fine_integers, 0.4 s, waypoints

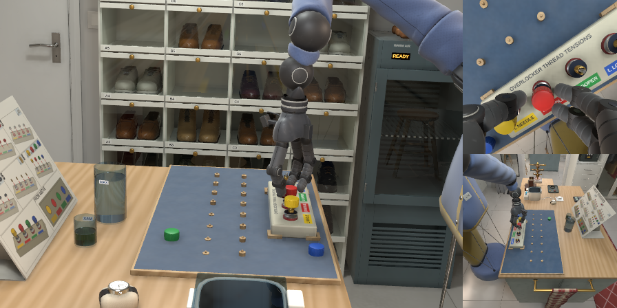R 525 -109 98, 0 -1 -100, -57 -82 1, 36, tips 0 -30 177, 15 29 178, -15 28 178. Camera 563 1376 610, 6 -96 -29, -100 -8 4
52536,-10928,9837,29880,-9430,-2,3622,0,-2989,17683,1517,2918,17774,-1517,2848,17814

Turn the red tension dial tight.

52358,-10816,9776,31226,2535,-120,3608,0,-2978,17686,1517,2891,17767,-1517,2810,17801
